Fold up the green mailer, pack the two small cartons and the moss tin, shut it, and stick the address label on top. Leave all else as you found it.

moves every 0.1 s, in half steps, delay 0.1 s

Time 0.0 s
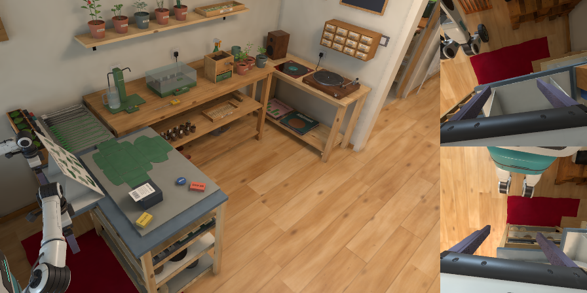C539 R368769433500600500440500580128e393715363 L290794532500600500440500580128e228743493

hold
R500496500 L500496500
R500484500e500486500 L500484500e500484500
R500470500e500468500 L500470500e500470500
R500458500e500458500 L500458500e500460500
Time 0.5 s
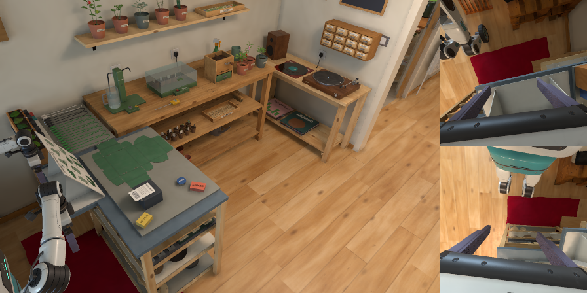C539 R368765433500600500440500580128e393711363 L290790532500600500440500580128e228739493

R500450500e498456500 L500450500e502452498
R500450500e498458502 L500450500e502452498
R500458500e500460500 L500458500e500458500
R500462500e500460500 L500464500e500462500
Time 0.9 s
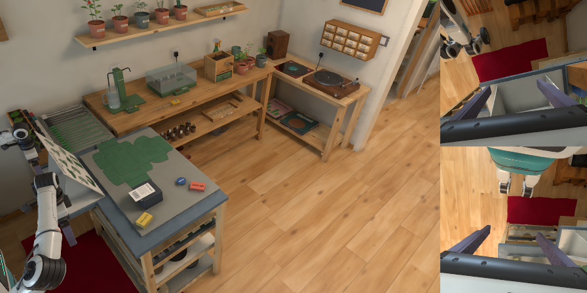C539 R368756433500600500440500580128e393704363 L290780532500600500440500580128e228731493

R500464500e500460500 L500464500e500462500
R500460500e500460500 L500460500e500460500
R500460500e500460500 L500458500e500460500
R500462500e500462500 L500460500e500462500
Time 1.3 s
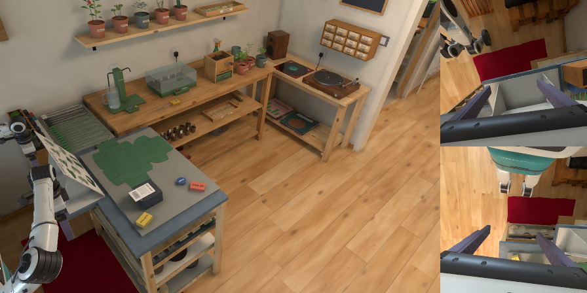C539 R368747433500600500440500580128e393695363 L290772532500600500440500580128e228722493

R500462500e500462500 L500464500e500462500
R500464500e502462500 L500466500e500464500
R500474500e504464499 L500474500e498470502
hold
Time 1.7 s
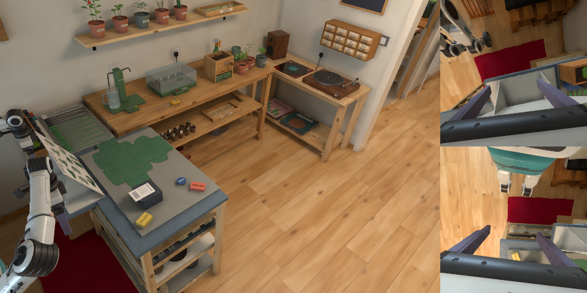C539 R368739433500600500440500580128e393684363 L290763532500600500440500580128e228712493

hold
L500500500
hold
hold
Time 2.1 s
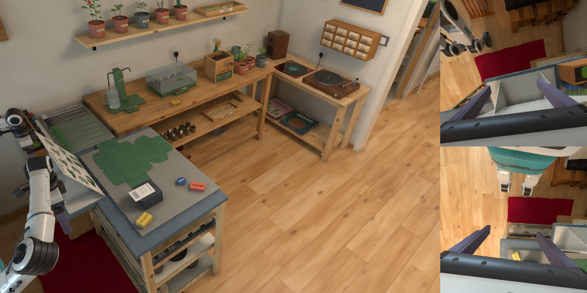C539 R368739433500600500440500580128e393684363 L290763532500600500440500580128e228712493

L518490473
L537480445
L552470421
L563466407
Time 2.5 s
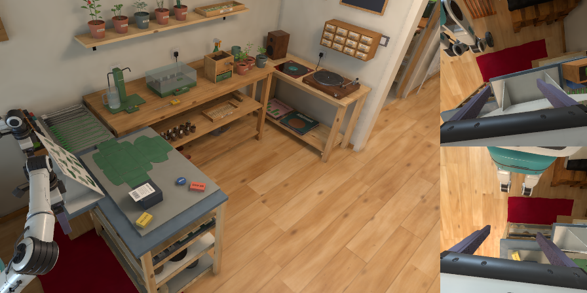C539 R368739433500600500440500580128e393684363 L295760524500600500440500580128e228709493

L567466400
L567466400
L565466400
L565466402
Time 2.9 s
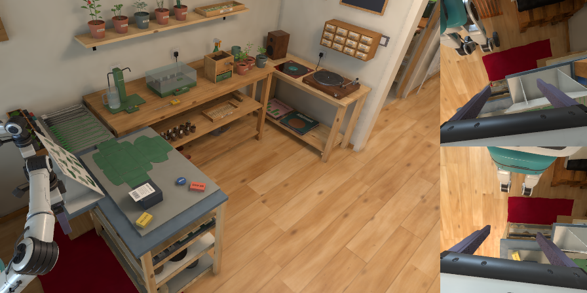C539 R368739433500600500440500580128e393684363 L310753503499600501440499580128e236694489

L557470416
L545476434
L525488462
L507496487
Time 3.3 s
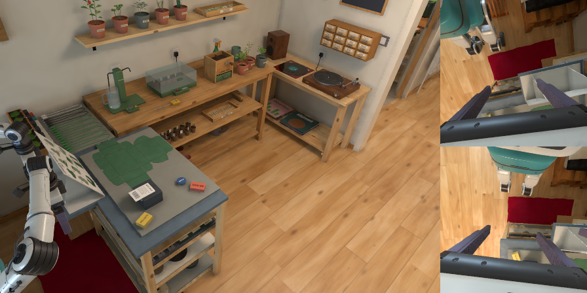C539 R368739433500600500440500580128e393684363 L321747486499600501440499580128e246682484

hold
hold
hold
hold
B501500498
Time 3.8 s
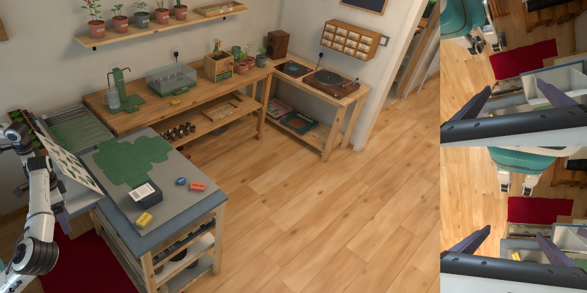C539 R368739433500600500440500580128e393684363 L322747486500600500440500580128e246681484

B503500491
L502500500 B505500481
B508500471
R500500498 B511500463
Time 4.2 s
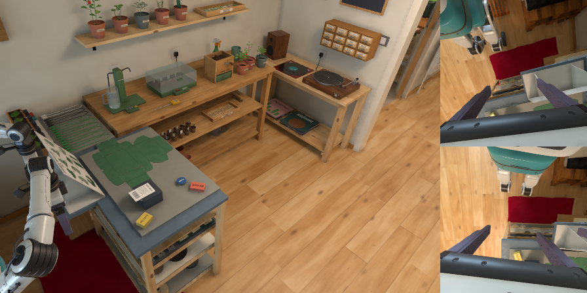C539 R371738431500600500443500582128e394684361 L326747486500600500443500582128e250681486

L502500500 B514499454
B516499446
R502500498 L502500498 B517499439
L502500498 B519499434
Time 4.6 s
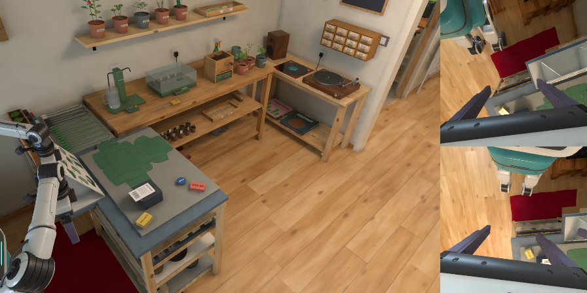C539 R383738423500600500455500589128e396684350 L346747483500600500455500589128e271681494

B521499429
B522498425
B522498423
R500500498 B522498422
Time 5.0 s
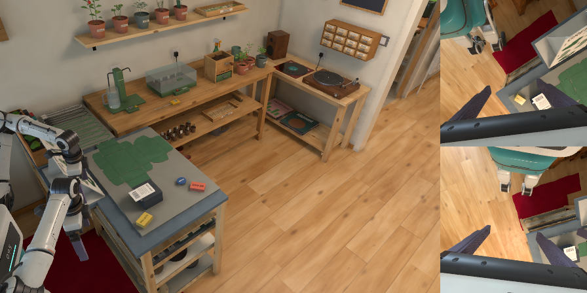C539 R399738408500600500475500597128e396684333 L376747474500600500475500597128e306681501

B522499422
B522499423
B522498425
B521498429
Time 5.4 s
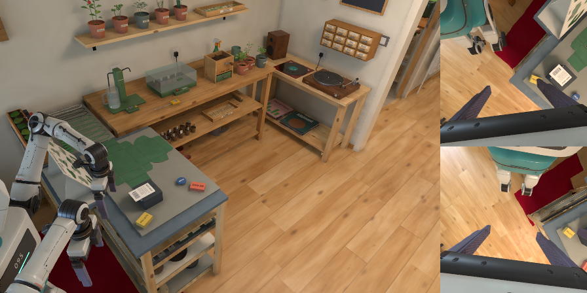C539 R412739387500600500499500600128e391684315 L406747457500600500499500600128e344681499

B519499434
B517499440
B515499447
B513500454
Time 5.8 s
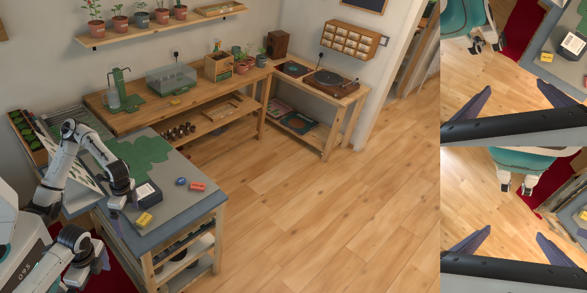C539 R420739366500600500520500598128e384684301 L428747436500600500520500598128e376681491

B511500463
B508500472
R500500502 L500500502 B505500482
L498500502 B503500491
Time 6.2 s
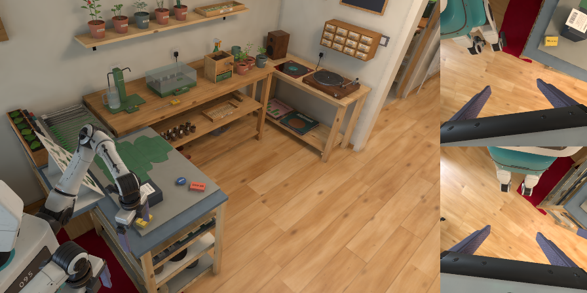C539 R422739354500600500531500595128e379684293 L438747423500600500531500595128e394681483

L497500503 B502500499
R500500502 B504500503
B507500505
R502500500 B511500506
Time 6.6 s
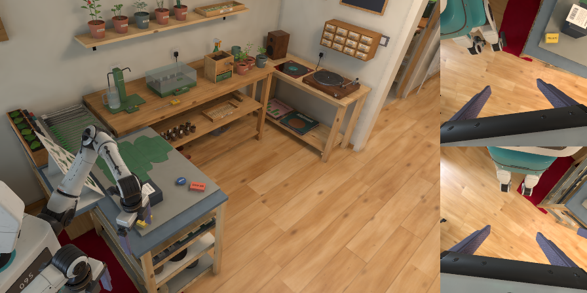C539 R422738353500600500532500595128e379684293 L440747422500600500532500595128e396681482

B514500509
B517500511
B520500513
B524500515
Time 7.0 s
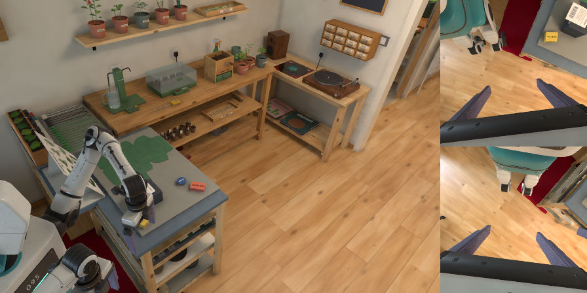C539 R429738354500600500530500595128e387684292 L444747422500600500530500595128e399681482

B527501517
B530501519
B533501522
B536501524
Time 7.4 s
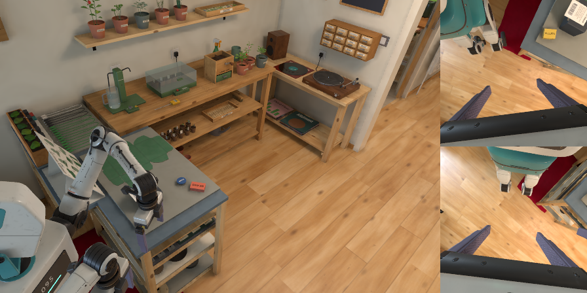C539 R442738355500600500525500597128e403684292 L453747425500600500525500597128e404681482

B539501525
B542501526
B545501529
B547501531
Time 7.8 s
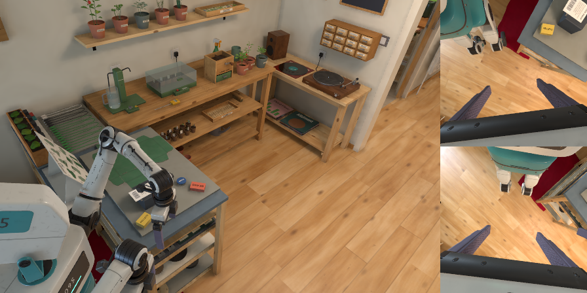C539 R460738359500600500517500599128e427684293 L466747429500600500517500599128e413681482

L500500502 B549501532
L500500502 B552501533
B555502535
B557502537
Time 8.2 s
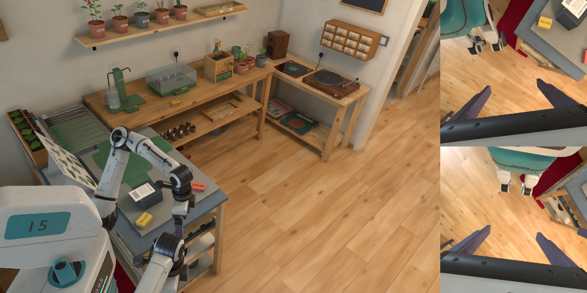C539 R482738365500600500507500600128e456684296 L482747436500600500507500600128e423681483

B559502538
R500500502 B561502539
B563503541
B564503542
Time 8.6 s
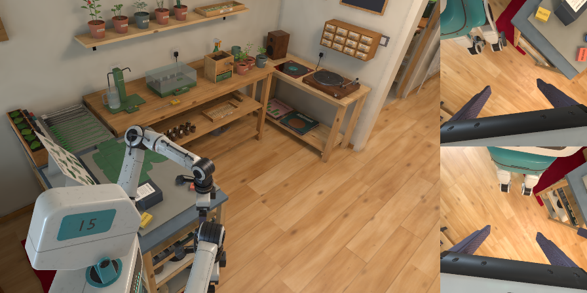C539 R509738376500600500495500600128e490684304 L499747446500600500495500600128e436681486

B566503543
B568502544
B569502545
B570503545
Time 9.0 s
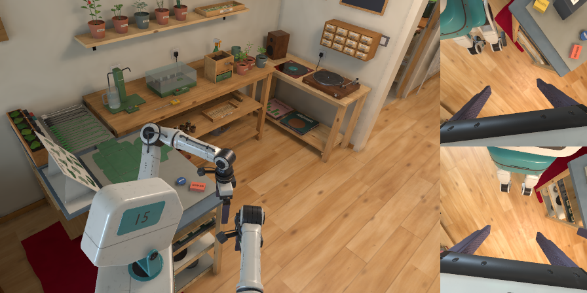C539 R540738394500600500480500598128e537684322 L520747462500600500480500598128e453681493

B571504546
B572503547
B573503547
B574503547
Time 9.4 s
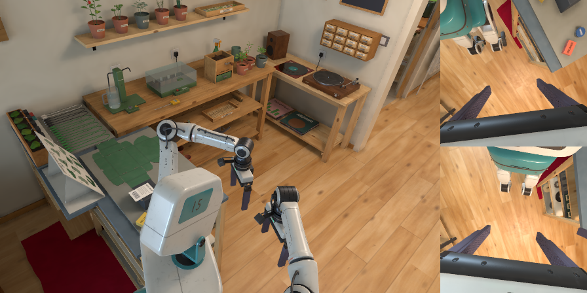C539 R563738413500600500468500595128e566684338 L535747477500600500468500595128e463681499

B575503548
B575503549
B575504549
B574504548
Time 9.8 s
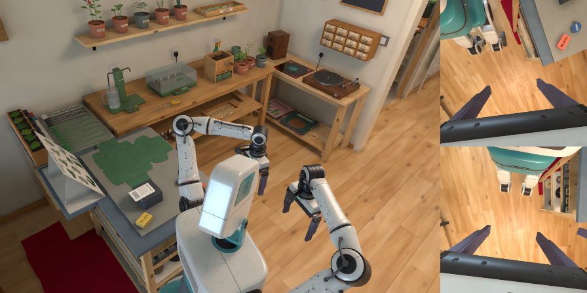C539 R589739438500600500454500589128e602684365 L551747498500600500454500589128e477681508

B574503548
B574503548
B574503548
B574503547
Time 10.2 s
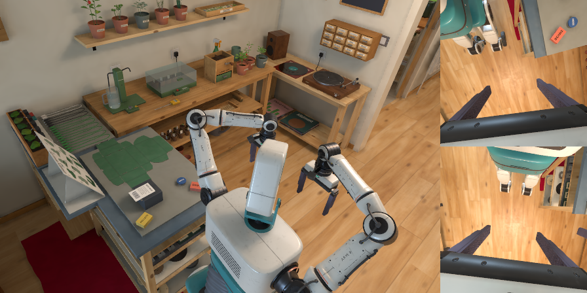C539 R612738471500600500440500580128e640684406 L565747524500600500440500580128e491681523

B573503547
B572503547
B570503546
B569503545
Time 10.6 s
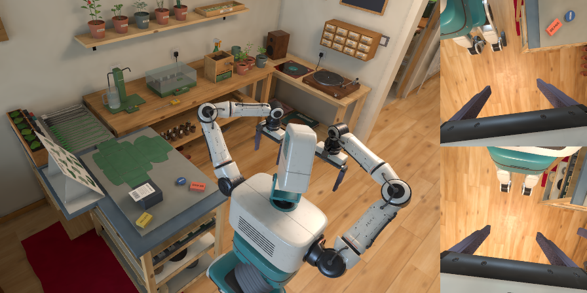C539 R625739498500600500430500572128e659684433 L572747545500600500430500572128e498681533

B568503544
B567503543
B566502542
B564502541
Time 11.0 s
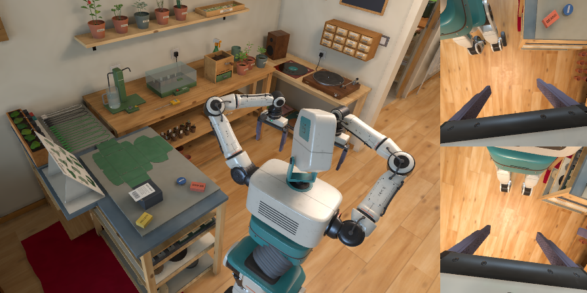C539 R637739533500600500420500560128e682684478 L577747571500600500420500560128e506681550

B562502540
B560502539
B557502537
B555502536
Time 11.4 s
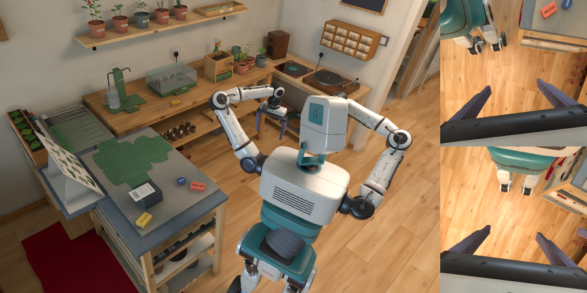C539 R642739562500600500413500550128e694684512 L578747592500600500413500550128e510681562

B553502534
B551502533
B549501531
B546501530
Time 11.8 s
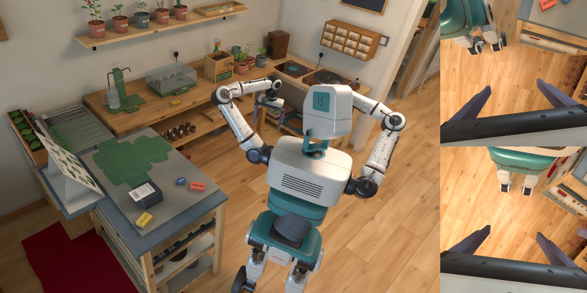C539 R644739585500600500409500542128e699684536 L577747608500600500409500542128e512681570

B543501528
B540501526
B537501524
B534501522
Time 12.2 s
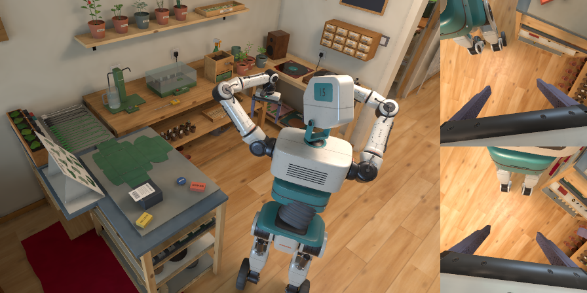C539 R643739606500600500406500533128e703684562 L575747623500600500406500533128e514681580

B531500520
B528500518
R502500498 L502500500 B525500516
B522501514
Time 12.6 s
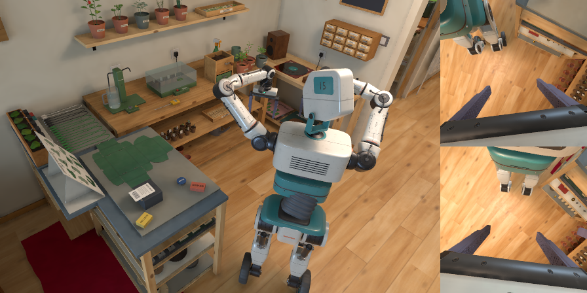C539 R642739621500600500404500527128e704684581 L573747634500600500404500527128e514681587

B519501512
B515500510
B512500508
B509500506
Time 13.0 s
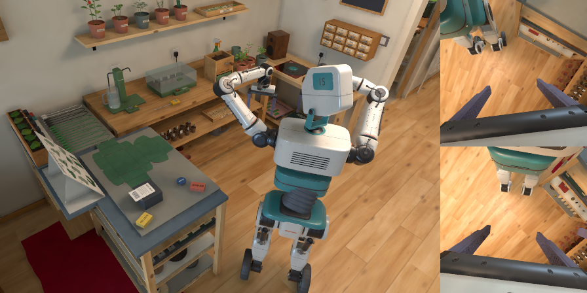C539 R641739630500600500403500524128e705684592 L571747641500600500403500524128e515681591

B505500504
B502500502
B504500503
B510500509
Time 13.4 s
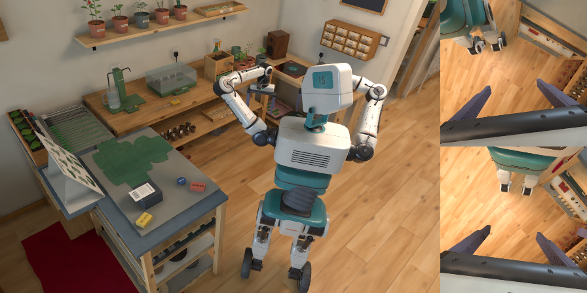C539 R640739633500600500403500522128e705684596 L570747643500600500403500522128e514681592

B518500517
B526500524
B533501531
R500500502 L498500500 B540501537
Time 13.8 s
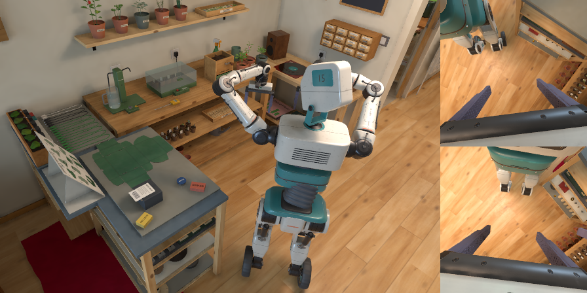C539 R637738640500600500402500518128e703684607 L567747647500600500402500518128e514681594

B545502542
B550502547
R498500502 B555503552
B560503556
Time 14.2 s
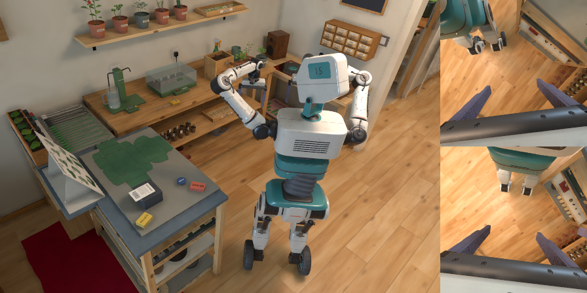C539 R628738661500600500400500505128e697684636 L557747658500600500400500505128e511681599

B563503560
B566504563
B568504564
B569504565
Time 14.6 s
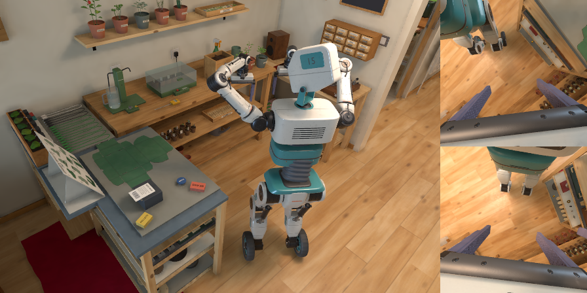C539 R609738688500600500401500487128e682684676 L541747672500600500401500487128e506681605

B570504566
B570505566
B568505565
B566504563
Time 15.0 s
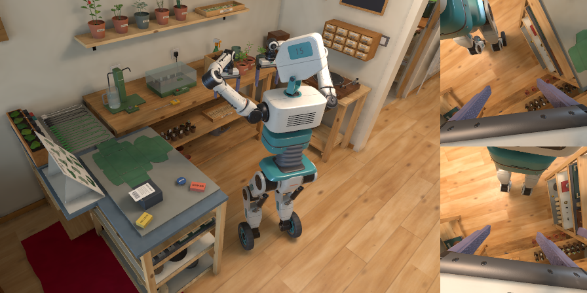C539 R584738713500600500406500467128e657684716 L519747684500600500406500467128e499681612

B564503561
B561503557
B557503553
B552503549
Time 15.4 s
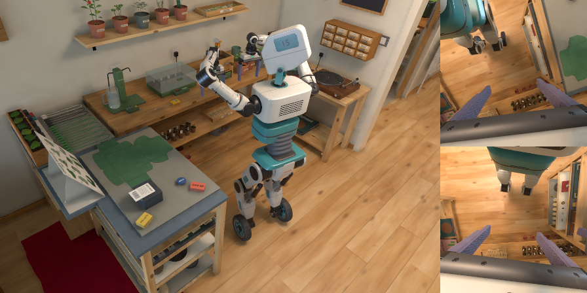C539 R556738732500600500414500449128e627684749 L498747691500600500414500449128e491681616

B546502544
B540501539
R502500498 B534501533
B528501526
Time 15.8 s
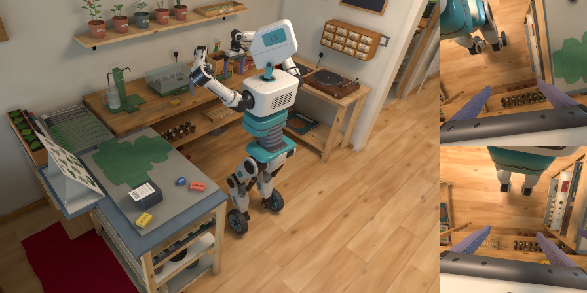C539 R533738741500600500422500438128e602684768 L481747693500600500422500438128e486681618

L500500500 B521500519
B513500512
R504498501 B505500506
hold
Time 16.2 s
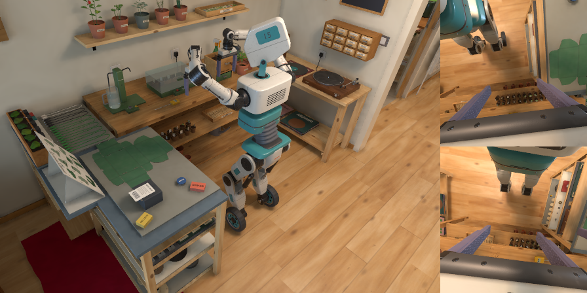C539 R522739745500600500426500433128e589684776 L474747694500600500426500433128e483681619

hold
hold
L500500502
hold
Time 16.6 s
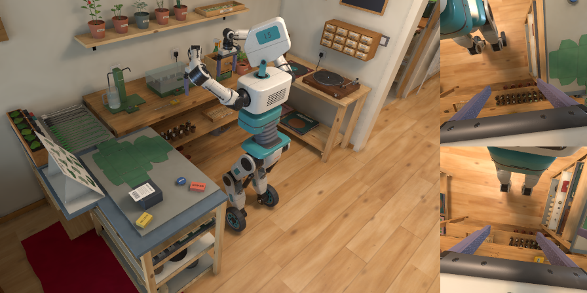C539 R522738745500600500426500433128e589684776 L474747693500600500426500433128e483681618

hold
hold
B502500504
B505500511
B510500521
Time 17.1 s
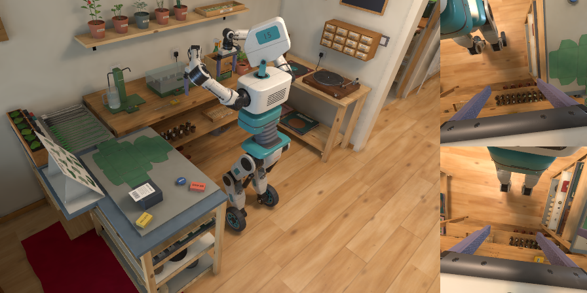C539 R522738745500600500426500433128e589684777 L474747693500600500426500433128e483681618

B514500530
B518501539
R498500500 L498500498 B522501547
B526501555
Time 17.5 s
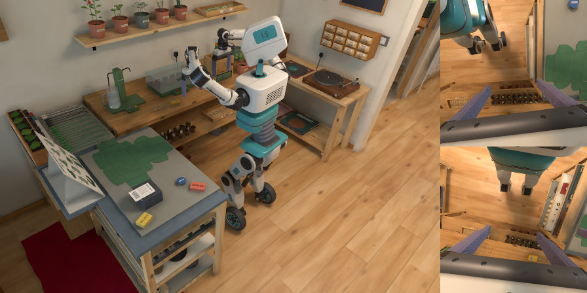C539 R512738743500600500432500426128e576684780 L469747687500600500432500426128e485681614

B529502561
B532502566
R498500498 B533502571
B535502575
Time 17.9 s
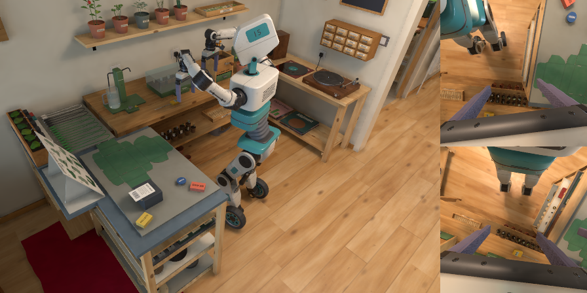C539 R492738736500600500447500415128e547684785 L459747673500600500447500415128e489681604

L500500498 B536503578
B537503579
B537503579
B536503578
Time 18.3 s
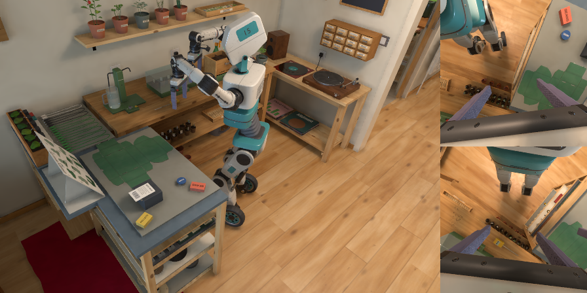C539 R468738723500600500469500405128e511684783 L452747654500600500469500405128e497681593

B535502576
B534502572
B532502568
B530502563
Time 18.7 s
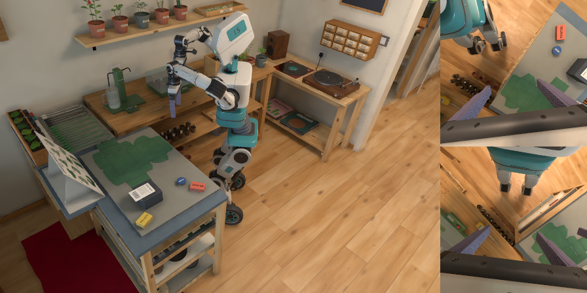C539 R449738704500600500492500400128e476684773 L449747633500600500492500400128e507681585

B527501557
B523501550
L500500502 B519501542
B515501533
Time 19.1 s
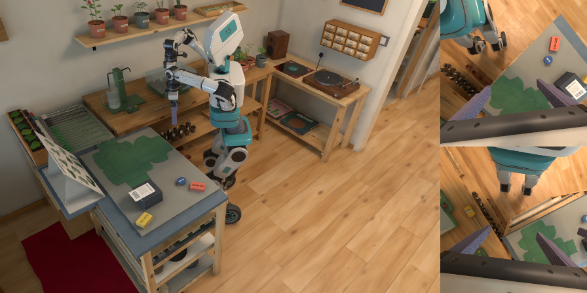C539 R437738687500600500510500400128e451684760 L450747618500600500510500400128e516681581

B511500524
R502500502 B507500515
R501500504 L499498504 B503500507
B503500508
